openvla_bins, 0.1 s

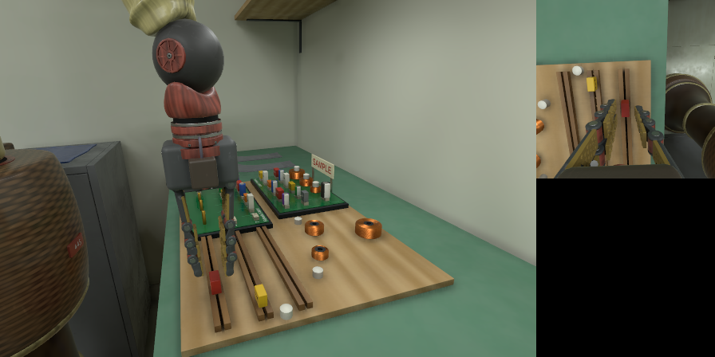R -83 120 432, 4 95 31, -96 12 -26, 30. Camera 325, -4 -95 -31

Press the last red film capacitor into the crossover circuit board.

128 128 128 128 128 128 57
